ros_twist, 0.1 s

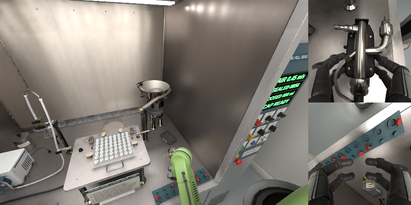R 421 -304 114, 16 -18 -97, 53 85 -6, 24, tips 18 -20 130, 18 20 131, -18 20 130, -18 -20 130. L 505 412 25, -1 -50 -87, -100 1 0, 66, tips 18 42 146, 18 -40 147, -18 -40 147, -18 42 146. Base. Head -21 31. Camera 117 -31 841, 80 -31 -52, -36 -93 0

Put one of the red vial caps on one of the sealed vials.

right_twist: {linear: {x: -0.009, y: 0.097, z: -0.032}, angular: {x: -0.21, y: -0.04, z: -0.74}}
right_gripper: {position: 0.025}
right_thumb: {thumb_x: 0.000, thumb_y: 0.000, thumb_z: 0.000}
right_index: {index_x: 0.000, index_y: 0.000, index_z: 0.000}
right_middle: {middle_x: 0.000, middle_y: 0.000, middle_z: 0.000}
right_ring: {ring_x: 0.000, ring_y: 0.000, ring_z: 0.000}
left_twist: {linear: {x: 0.000, y: 0.002, z: 0.082}, angular: {x: 0.00, y: 0.00, z: 0.00}}
left_gripper: {position: 0.075}
left_thumb: {thumb_x: 0.000, thumb_y: 0.052, thumb_z: 0.001}
left_index: {index_x: 0.000, index_y: -0.064, index_z: 0.000}
left_middle: {middle_x: 0.000, middle_y: -0.064, middle_z: 0.000}
left_ring: {ring_x: 0.000, ring_y: 0.042, ring_z: 0.000}
cmd_vel: {linear: {x: 0.000, y: 0.000}, angular: {z: 0.00}}
head: {pan: 0.00, tilt: 0.00}
